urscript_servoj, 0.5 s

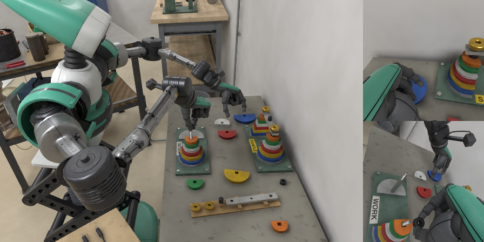R joints 109 58 -86 125 95 -60 9, 427 -66 987, 0 0 -100, 50 87 0, 6, tips 15 31 124, 16 59 126, 7 45 63, -10 43 56, -22 42 50. L joints 86 54 -81 109 44 -65 103, 606 147 896, 21 -42 -88, -87 -50 3, 44, tips 15 -6 124, 15 -87 126, 7 -43 74, -10 -40 66, -21 -39 60. Torso joints 198. Base. Camera 423 -850 1531, -3 83 -56, 100 1 -5
servoj([1.9025, 1.0200, -1.5066, 2.1871, 1.6577, -1.0407, 0.1493]) # right
rq_move(239) # right
set_thumb([0.015, 0.031, 0.124]) # right
set_index([0.016, 0.059, 0.126]) # right
set_middle([0.007, 0.045, 0.063]) # right
set_ring([-0.010, 0.043, 0.056]) # right
set_little([-0.022, 0.042, 0.050]) # right
servoj([1.5013, 0.9343, -1.4120, 1.8995, 0.7766, -1.1305, 1.7916]) # left
rq_move(138) # left
set_thumb([0.015, -0.006, 0.124]) # left
set_index([0.015, -0.087, 0.126]) # left
set_middle([0.007, -0.043, 0.074]) # left
set_ring([-0.010, -0.040, 0.066]) # left
set_little([-0.021, -0.039, 0.060]) # left
set_torso([0.198])
set_base([0.000, 0.000, 0.0000])

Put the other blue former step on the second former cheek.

servoj([1.9299, 0.9972, -1.5388, 2.1980, 1.6422, -1.0188, 0.1886]) # right
rq_move(255) # right
set_thumb([0.017, 0.045, 0.120]) # right
set_index([0.018, 0.046, 0.121]) # right
set_little([-0.021, 0.041, 0.051]) # right
servoj([1.5441, 0.5728, -1.4462, 1.5460, 0.6548, -1.7062, 2.3823]) # left
set_little([-0.021, -0.039, 0.059]) # left
set_torso([0.197])
set_base([0.000, 0.000, -0.0001])
